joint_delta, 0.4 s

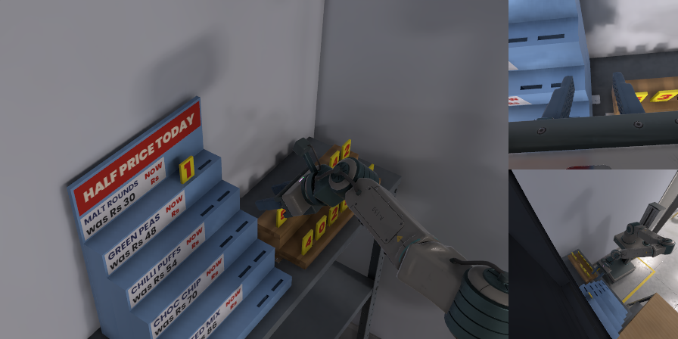R joints -81 69 -87 111 -64 -42 -59, 651 237 210, 79 10 -61, 13 -99 0, 46. Torso joints 532. Camera 2 970 1121, 52 -55 -65, -72 -69 0

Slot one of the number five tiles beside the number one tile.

R563567536556656425367500 T501
